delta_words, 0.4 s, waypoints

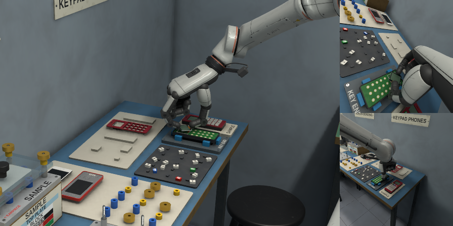R 72 671 1506, -4 100 -3, -97 -5 -25, 12, tips 24 43 155, 25 91 156, 9 62 93, -14 58 83, -31 58 75. Base. Camera 705, 2 38 92, 100 -5 0

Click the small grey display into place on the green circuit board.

R tipnear 3 cw 25 tipleft 1 close 12t500503498i501497499m500501498r500501498l501500500 B500500500
